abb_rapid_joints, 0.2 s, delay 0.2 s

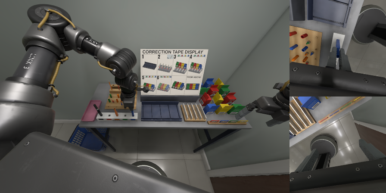R joints -39 135 32 120 -59 21 153, 445 -385 210, 0 0 -100, 0 -100 0, 110. L joints 110 26 -113 130 -68 5 116, 410 180 129, 0 0 -100, -97 -25 0, 9. Torso joints 755. Camera 125 21 597, 63 18 -76, 27 -96 0
T_ROB_R: MoveAbsJ [-38.8,134.9,32.2,119.8,-59.2,21.1,152.7], vmax, fine, tool0;
T_ROB_R: g_MoveTo 110.0;
T_ROB_L: MoveAbsJ [110.2,25.9,-113.5,129.5,-67.5,5.1,115.7], vmax, fine, tool0;
T_ROB_L: g_MoveTo 8.6;
Set_torso [754.8];

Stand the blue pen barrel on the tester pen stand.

T_ROB_L: MoveAbsJ [108.5,25.8,-114.1,129.2,-67.3,3.2,115.3], vmax, fine, tool0;
T_ROB_L: g_MoveTo 0.0;
